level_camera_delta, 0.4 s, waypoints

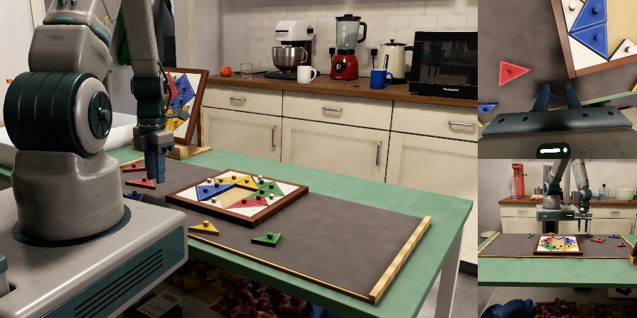R -207 351 1003, 1 100 0, 69 -1 -72, 30. Base. Camera 423, 0 29 96, 100 0 0

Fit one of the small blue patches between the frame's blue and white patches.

R443512503500499501500 B500500500
